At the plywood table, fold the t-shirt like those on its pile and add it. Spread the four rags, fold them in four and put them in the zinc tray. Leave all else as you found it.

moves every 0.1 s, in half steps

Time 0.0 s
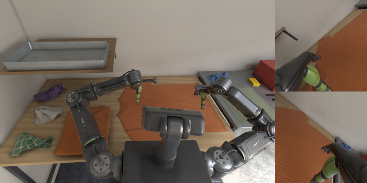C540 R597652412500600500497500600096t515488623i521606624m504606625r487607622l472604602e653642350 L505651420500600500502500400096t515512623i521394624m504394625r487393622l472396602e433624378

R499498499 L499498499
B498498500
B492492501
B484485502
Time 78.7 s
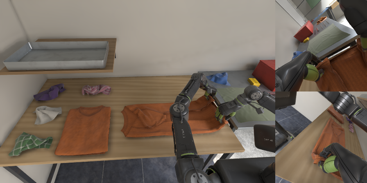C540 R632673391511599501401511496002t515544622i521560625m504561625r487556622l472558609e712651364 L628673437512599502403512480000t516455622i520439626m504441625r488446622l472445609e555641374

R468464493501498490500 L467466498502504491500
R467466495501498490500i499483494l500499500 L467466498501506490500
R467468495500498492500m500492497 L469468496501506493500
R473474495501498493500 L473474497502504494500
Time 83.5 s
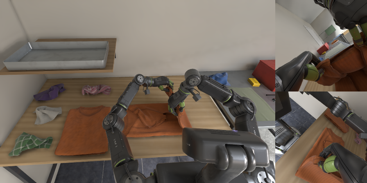C540 R558651385538593503408538494002t515544622i520560625m504560625r487555622l472557609e631629373 L553652432561579510422561488000t516454621i520439626m504441625r488447621l472445609e475653365

B499556501
L503498497500500500500 B499549501
B500542501
B500532501
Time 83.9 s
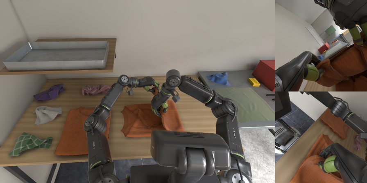C540 R537651383538593503408538494002t515544622i520560625m504560625r487555622l472557609e609629371 L532652430561579510422562488000t516455621i521439626m504441625r488447621l472445609e453653363

B500521500
B500510500
hold
hold
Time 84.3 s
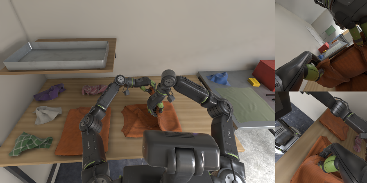C540 R534651383537593503408538494002t515544622i520560625m504560625r487555622l472557609e603629371 L529652430561579510422561487000t516455621i521439626m504441625r488447621l472445609e447653363

hold
hold
hold
hold
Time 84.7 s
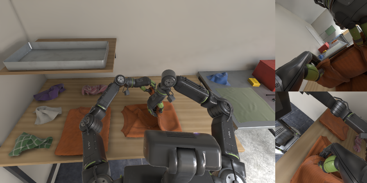C540 R533651383537593503408538494002t515544622i520560625m504560625r487555622l472557609e603629371 L529652430561579510422561487000t516455621i521439626m504441625r488447621l472445609e447653363

hold
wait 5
R499498499 L500498497
R490502496500500497500 L490502496
R477508496501500496500 L480506496500500503500
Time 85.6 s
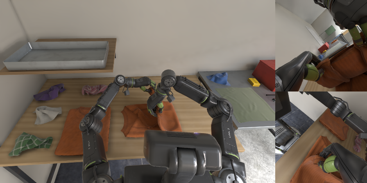C540 R533651383538592503408538494002t515544622i520560625m504560625r487555622l472557609e602629371 L528652430561579510422561487000t516455621i521439626m504441625r488447621l472445609e446653362

R463514497501500493500 L467512495499500507500
R454518494501500490500 L458516493499502507500
R452522494501500490500 L453520493499502507500
R452524494501500490500e451486501 L456522493498502509500
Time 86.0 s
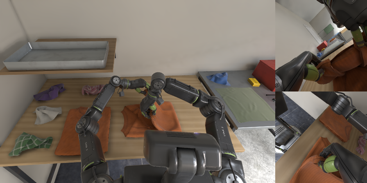C540 R524655382544590503410544494002t515544622i520560625m504560625r487555622l472557609e592629373 L520656429557582509419557488000t516455621i521439626m504441625r488447621l472445609e442654361

R454526494501502490500e450480499 L457522494498500509500
R457526494501502490500e450486499 L460524494498500509500
R457530494501500490500e450496499 L461528492499500510500
R460534494501500490500e446508500 L463532494499500510500
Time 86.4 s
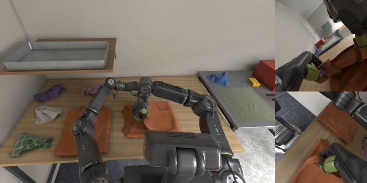C540 R514662382551586503414551495002t515544622i520560625m504560625r487555622l472557609e581626372 L510662428551586508415552487000t516455621i521439626m504441625r488447621l472445609e437655358

R461536495502500489500e448514499 L464534495498500511500
R464538495502500489500e453508496 L467534495498502511500
R470540495502498491500e456504496 L470534495498502511500
R471542493502498491500e458498493 L473536495499500510500
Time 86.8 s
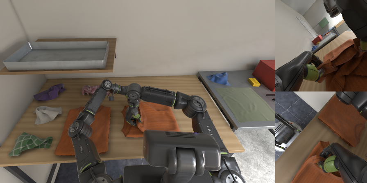C540 R506670381558581504419558495002t515544622i520560625m504560625r487555622l472557609e571627372 L502670427544589506412545487000t516455622i521439626m504441625r488447621l472445609e434657356

R473544495501500490500e460504491 L476538494499500510500
R477544496501500493500i500483493 L477538496499500510500
R486538495500500494500 L484532497498500509500
R493526496501500496500 L491522498499500507500
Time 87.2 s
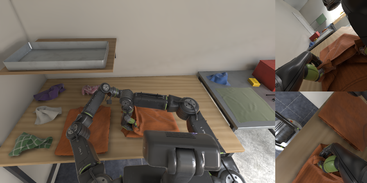C540 R501679381563577504423563495002t516544623i522559625m504560625r487555622l472557609e563630371 L497679427538592506409539487000t516455622i521439626m504441625r488447621l472445609e433659355

R497512497 L497510497
hold
R501498499
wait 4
R504498498 L504496498
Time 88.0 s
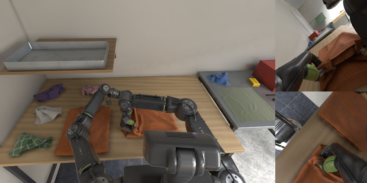C540 R500681380564577504423564495001t516544623i522559625m504560625r487555622l472557609e562631371 L496680427537593506408537487000t516455622i521439626m504441625r488447621l472445609e432659355

hold
hold
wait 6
R496500499 L501500499
R489502498500500503500 L501504499500500503500
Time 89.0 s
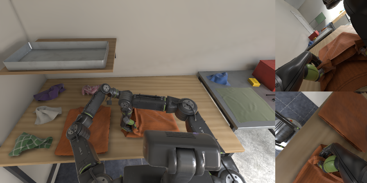C540 R500682381564577504423564495001t516544623i522559625m504560625r487555622l472557609e562631371 L497680427537593506408537487000t516455622i521439626m504441625r488447621l472445609e432659355

R486504498499500510500 L503506500498500509500
R487502499498500520500t502522489i498485494 L504504501497500516500
R494500500499500523500t501516493i498489496m500495498 L506500500498500517500t501485493i499516494m501507497l500499500
R503498500499500523500t501513495i498490497 L504498498499500516500t499500500i500507498m500502499r500496500l500495500
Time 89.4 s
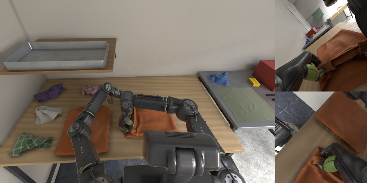C540 R497683381555584504416555495002t516543623i522560625m504560625r487555622l472557609e565633372 L497682427528596504405529486000t516455622i521439626m504441625r488447621l472445609e434657356

R504498498498500520500t501508497i499492498m500496499r500501500l500501500 L504496498498500514500t499510502i500502499m500499500r500494500l500494500e509478508
R504496498500500518500t500497500i500498499m501500500r500505500l500505500 L504496498498500511500t499514502i500498499m500496500r500492500l500493500
R504496498498500517500t500489501i500502499m500502500r500507500l500507500 L504496498498502511500t499513502i500496500l500494500
R506496500498502517500t500488501i500504499m500503500r500507500l500507500e532508507 L504496498498502511500t499509501i500494500m500495500r500494500l500494500
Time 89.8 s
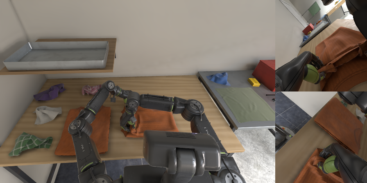C540 R497683381542591503410542494007t515538623i521560625m504561625r487560622l472561609e573635374 L497682427519598503403520486015t515468624i521439625m504438625r488439621l472437609e436653358

R506496500498500517500t500487501i500506500m500505500r500506500l500506500 L506496500499500510500t500504500
R504496498498500517500i500506501m500506501r500506500l500506500 L503498500501500511500t500503500i500495500m500496500r500495500l500495500
R504498498499500516500m500504500 L504498498499502510500i500497500m500497500
R506498500499500516500t500496500i500505500m500505500r500505500l500505500 L504496498499502510500t500504500i500496500m500495500r500495500l500495500
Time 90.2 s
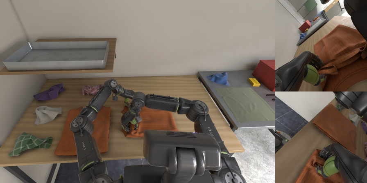C540 R497683381531595502405531494026t515526624i521567626m504567625r487567622l472569609e579638375 L497682427512599502402512487025t515473624i521433625m504433625r488433621l472431609e438650359

R506498500499500516500m500503500 L504498498498500511500i500497500
R506498500499500516500t500496500i500505500m500505500r500505500l501505500 L503498500498500511500t500505500i500495500m500495500r500495500l500495500
R506496500498500517500t500497500 L504496498499502510500
R505496497498500517500t500495500i500505500m500505500r500505500l500505500 L504496498499502510500t500505500i500495500m500495500r500495500l500495500
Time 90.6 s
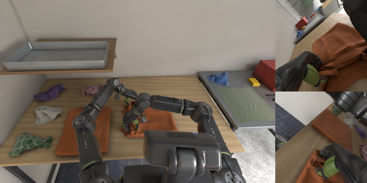C540 R497683381519598501402519494035t515522624i521572625m504572625r487573622l473574609e586641375 L497682427504600501401504488035t515478624i521428625m504428625r488427621l472425609e441648360

R505498497499500516500i500503500 L504496498499500510500m500497500
R506498500499500516500t500495500i500505500m500505500r500505500l500505500e531512498 L504498498499500510500t500505500i500495500m500495500r500495500l500495500
R506498500498500517500i500503500m500503500 L504498498498502511500m500497500
R506496500499500516500t500496500i500503500m500503500r500503500l500503500 L504498498498502511500t500504500i500497500m500497500r500497500l500497500
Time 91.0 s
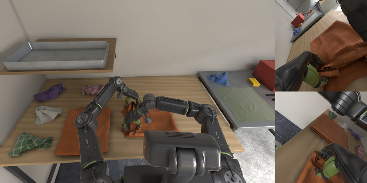C540 R498683381507600501400507494046t515517624i521577625m504578625r487578622l473580609e592645375 L497682427496600499401496488046t515483624i521423625m504422625r488422621l472420609e444646362

R504498498499500513500i500502500l500502500 L504496498500500508500m500498500
R503498497499500510500 L501498499500500506500
hold
hold
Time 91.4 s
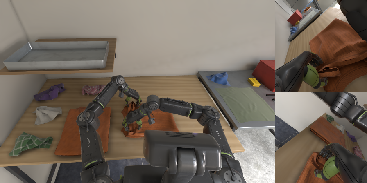C540 R498682381500600500400500494050t515514624i521579625m504579625r487579622l472582609e596647375 L497682427492600499401491489050t514485624i521421625m504421625r488421621l472418609e445645362

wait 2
R501498499
hold
L503498497500500503500
R507500501499500507500 L510498498499500507500
R513502503498500514500 L517500496499500510500
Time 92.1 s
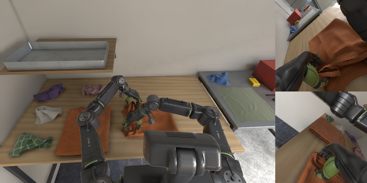C540 R498683381498600500400498494050t515514624i521579625m504579625r487579622l472582609e597648374 L498682427489599499401489489050t514485624i521421625m504421625r488421621l472418609e446644363

R514504505499502523500 L518504498498500514500
R507506507500502527500 L513508498499500516500
R493510505500500521500 L496508496499500510500
R479508500499498513500 L476508494500500506500
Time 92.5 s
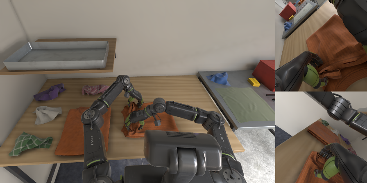C540 R499684383482598499402482494050t515514624i521579625m504579625r487579622l472582609e603656372 L500684427480598498403480489050t514486624i521421625m504421625r488421621l472418609e450643364

R469504496 L461506495
R466502496 L461504495e480498496
R469502496 L464502495
R471502496 L467498495
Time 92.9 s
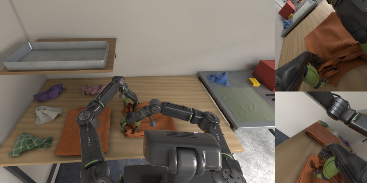C540 R492685383480598499402480494050t515514624i521579625m504579625r487579622l472582609e598657373 L492685427479598498403479489050t514486624i521421625m504420625r488421621l472418609e445643362

R471502496 L464500495
R469500496 L463500497
R467498495 L464500495
R467498495 L464500495
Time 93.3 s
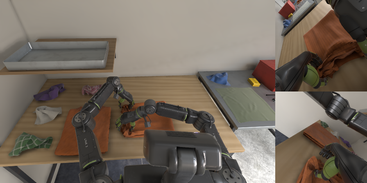C540 R485686382480598499402480494051t515514624i521579625m504579625r487579622l472582609e591657374 L484685426479598498403479489050t514485624i521421625m504420625r488421621l472418609e440644360

R467498498 L464498495499500499500
R467498498 L466498496500500497500
R470498495500502503500 L464498495500500494500
R471494493t501501500e473486503 L466496494501500490500
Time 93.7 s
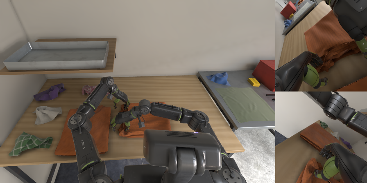C540 R478686382479598499402479494051t515513624i521579625m504579625r487579622l472582609e585657375 L476686426482598498402482489050t514485624i521421625m504420625r488421621l472418609e436645358

R480482490500508500500e480476504 L474488493503500484500e471504485
R488470489500516497500t501502501 L484480491503500479500
R494462486500518497500 L490474491503500476500
R498464487501518496500t500501500 L492478491503500476500
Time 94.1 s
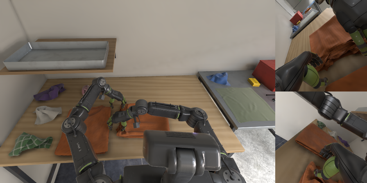C540 R474681380481598500402481503050t516515625i521579625m504579625r487579622l472582609e582650375 L471683424497600500401497489050t514486624i521421625m504420625r488421621l472418609e430646354

R501470490500514497500 L495480493503500479500
R502478491501510499500 L500484494502500486500
Rt499499500 L501490496501500493500
R501494499500502500500
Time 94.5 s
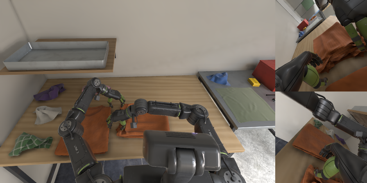C540 R474676379483598503402482511049t515515624i521579625m504579625r487579622l472582609e581646375 L471679423508600501401508489050t514486624i521421625m504420625r488421621l472418609e427648352

R501498499
hold
R503498497t500499500i500501500m500502500r500502500l500501500 L504498498t501502500i500498500m500499500r500498500l500498500
R508494497501504499500 L511498499
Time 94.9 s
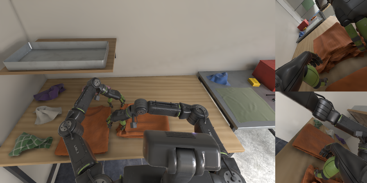C540 R474676378483598502402483512051t515514625i521580625m504580625r487580622l472582609e581646375 L471679424509600501401509489052t515486624i521420625m504420625r488420621l472417609e427648352

R514490496501512496500t500496500i500504500m500504500r500504500l500503500 L520496499t500504500i500496500m500496500r500496500l501497500
R522486493500520494500l500503500 L530494500m500497500l500497500
R528484493500524492500t500495500i500505500m500505500r500505500l500505500 L537492501t500505500i500495500m500495500r500495500l500496500
R534484492498528490500t500496500l501502500 L543492500500500500500
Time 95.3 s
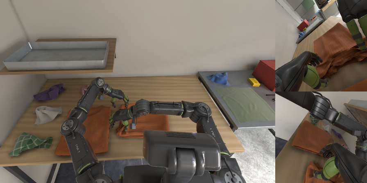C540 R479674378488599504404488526060t515509625i521584625m504585625r487585622l472587609e583641375 L478679424508600501401509489061t515491624i521415625m504415625r488415621l472413609e429648354

R534482492498532490500t500495500i500505500m500505500r500505500l500504499 L544494502t500505500i500495500m500495500r500495500l500496500
R534482492497534492500m500503500e510462495 L544494502l501498500
R536484492497534492500t500496500i500504500m500504500r500504500l500505499e508462494 L545492500t500504500i500496500m500496500r500496500l500497499
R538486494497534492500e508466494 L545492500l500498499
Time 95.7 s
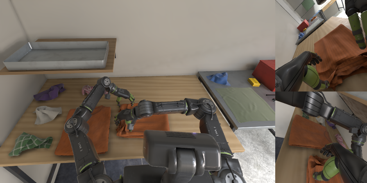C540 R487671376495600504414494550070t515505625i521589625m504590625r487590622l472592608e586633374 L487678424508600501401509489070t515496624i521410625m504410625r488410621l473410609e433648356

R538488494495534493500t500497500i500503500m500503500r500502500 L544492502t500503500i500498500m500497500r500498500l500497499
R537490495496534496500 L544492502
R537492495496534496500r500501500l500501500 L544494502i500499500r500499500e519492512
R538492496497534497500 L543494500r500499500
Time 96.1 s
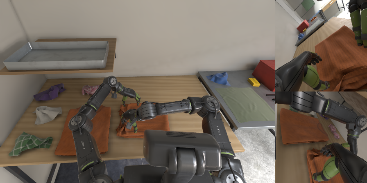C540 R495669375499600501429499571074t514503625i521592625m504592625r487592622l473593608e588628373 L496677425508600501401508489074t515498624i521409625m504408625r488408621l473407608e437647359

R538494496497534497500 L541492502
R538498496496534499500 L541492502
R538498496496536499500 L540492501501500501500
R537498498494536500500 L540492501502500504500
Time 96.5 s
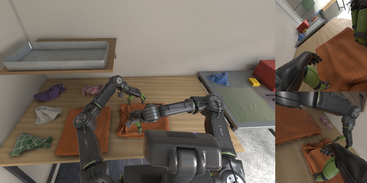C540 R503669375499600498450501587074t514502625i521592625m504592625r487592622l473592608e590625372 L504676426508600501401508489075t515498624i521409625m504408625r488408621l473407608e442646361

R537498498494534500500 L540492501
R537498498494534500500e512488495 L538492502502500504500
R537498498492534500500e514488494 L537492501500502506500
R537498498492534500500 L535492499502500507500
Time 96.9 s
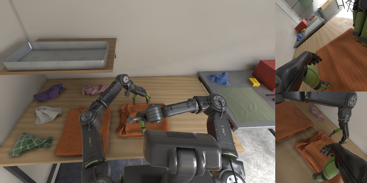C540 R510669375497600493474506596074t514502625i521592625m504592625r487592622l473592608e593623371 L512675426504600501401504489075t515498624i521409625m504408625r488408621l473407608e448644363

R535498499493534502500 L537492501502500507500e529482507
R534498498492534503500 L537492501502502507500
R534498498490532502500 L534492501502502507500
R535498499492532500500 L534494501502500507500
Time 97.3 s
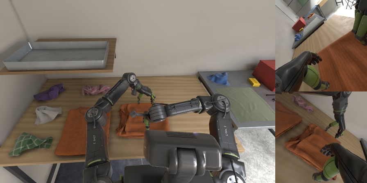C540 R518669374492599488499512599074t514502625i521592625m504592625r487592622l473592608e596622370 L520673427499600503400499490075t515498624i521409625m504408625r488408621l473407608e455641365

R535498499493534502500 L534494501502500507500
R534498498492534503500 L533494500502500507500
R534498498492534503500e519484490 L531494501502500507500
R535500499492534500500e519470485 L533494502502500507500
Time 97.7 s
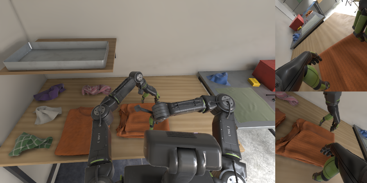C540 R525669374486598485524518595074t514502625i521592625m504592625r487592622l473592608e600621369 L527673427493600504401494490075t515498624i521409625m504408625r488408621l473407608e462638366

R533498500492534500500e519478488 L533496500502502507500
R533498500493534502500e518492492 L533498500502502507500
R534500501494534500500e518486489 L531498501503500505500
R534502501496534502500e519478485 L531500501503500505500
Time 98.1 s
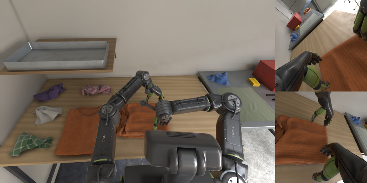C540 R532669375481597484547523585074t514502625i521592625m504592625r487592622l473592608e604617367 L534673428488599505401489490075t515498624i521409625m504408625r488408621l473407608e471637367

R531504501497534503500e520484486 L528500501503500505500
R531506501499534504500 L528502501502500504500
R530508502499534504500 L528504501502500504500
R529508504499534504500 L528506501502500507500
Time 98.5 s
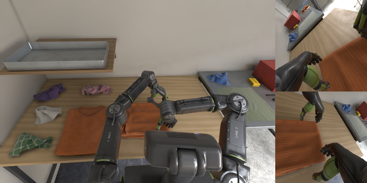C540 R539671376474596489566526570074t514502625i521592625m504592625r487592622l473592608e609616364 L540674429485599506402485490075t515498624i521409625m504408625r488408621l473407608e479636367

R529510504500532506500 L527506500
R529512504502532507500 L526506501502500504500
R526512504503532505500 L524508503503502505500
R524514506503532505500 L523510501503502505500
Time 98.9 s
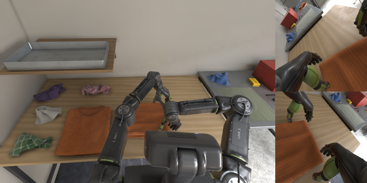C540 R545674377467595497580529553074t514502625i521592625m504592625r487592622l473592608e614618363 L546676430481598507402481491075t515498624i521409625m504408625r488408621l473407608e490636365

R523514507503532505500 L521510500502500504500
R519512506503526505500 L517508499502500504500
R513508503503518503500 L510504498503500503500
R506502500501510501500 L503502497
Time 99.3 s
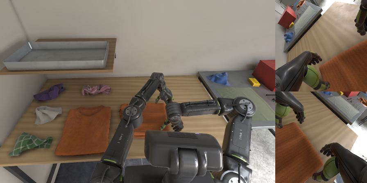C540 R549677379464593505587531539074t514502625i521592625m504592625r487592622l473592608e617620362 L549678430478597508403479491075t515498624i521409625m504408625r488408621l473407608e498636363

R499498499
L497498497
hold
hold
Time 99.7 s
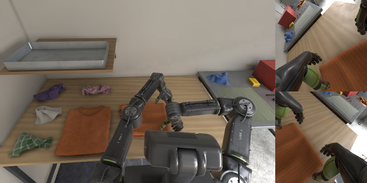C540 R548676379464593505587531538074t514502625i521592625m504592625r487592622l473592608e617620362 L549678430478597509403479490075t515498624i521409625m504408625r488408621l473407608e498636364

hold
hold
R496498499
R494498498 L496498496
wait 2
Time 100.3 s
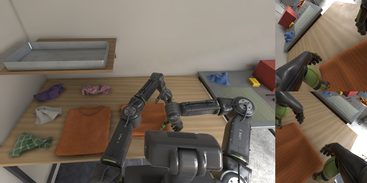C540 R548676379464593505587531538074t514502625i521592625m504592625r487592622l473592608e617620363 L549678430478597509403479490075t515498624i521409625m504408625r488408621l473407608e497636364

hold
R499502501503502497500e493488499 L497502497
R500506506504504493500e487480499 L497506500499502499500
R498508509505504491500 L496514499496502499500
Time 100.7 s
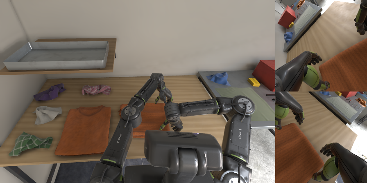C540 R548677380467594507588528537074t514502625i521592625m504592625r487592622l473592608e615617363 L548679430479597508403479491075t515498624i521409625m504408625r488408621l473407608e498637363

R498512509507504493500e482488502 L499514499497502497500e526500489
R500518508505504494500e485494502 L496512502e505498494
R499518507504502496500e488500505 L495512503503500497500e492500503
R497522503 L496518502
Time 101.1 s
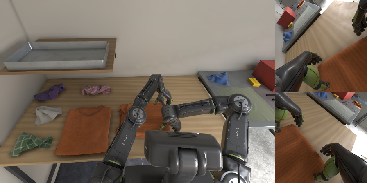C540 R548681382471595511590523536074t514502625i521592625m504592625r487592622l473592608e612616364 L548682431480598508402480492075t515498624i521409625m504408625r488408621l473406608e501637363

R497522500 L497522500
R499522499 L499522499500500500500
R499522499 L500522497
R499518499 L498518496
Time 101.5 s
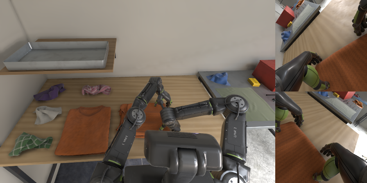C540 R548686383471595511590523536074t514502625i521592625m504592625r487592622l473592608e611619365 L548688432480598507402481492075t515498624i521409625m504408625r488408621l473406608e500639363

R499514499 L498514496
R499508499 L497506497
hold
Rr500501500
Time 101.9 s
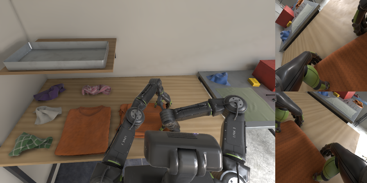C540 R548688383472595512591522536074t514502625i521592625m504591625r487591622l473592608e611620365 L548690431481598507402481492075t515498624i521409625m504408625r488408621l473406608e499640363

hold
Li500499500
Rt501501500i500498500m500499500r500499500l500499500 Lt500498500i500502500m500502500r500502500l500502501
R497504497500498500500t501502500r500495500l500496501 L497502497500500500500t500496500i500503500m500501500r500506500l500506502
R497504497499496499500t501508500i499496500m500497500l500496501 Lt500491501i500506501m500502500r500506500
R494504498500496497500t501517500i499492500m500495500r500495500l499499500 L494502498500500497500t501485500i500509501m500504500r500505500l500505501
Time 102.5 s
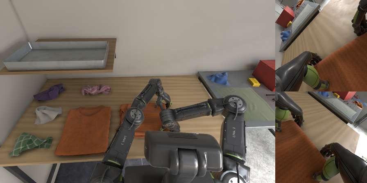C540 R549689383473596511590521537070t515505625i521589625m504590625r487588622l474586610e610620366 L549690431481598507402482492069t515494625i521410625m504410625r488413621l473412609e499640364

Rt501523498i500488500m500492500r500496500l499500499 L494504498t501484499i500511500m500506499r500503500
R496504499501500499500i500489500m500491500r500494500l499498499 L493504499500500497500t501483498i500512500m500507500r500504500l500503500
R497502497501500499500t499492500i500501500m500497501r500498500l500499499 L494504498500500497500t500492499i500509500m500507500r500507500l500506499e480506504
R497502497500500497500r500499500l499503498 Lt500498500i500504500m500504500r500505500l500504500e475506507
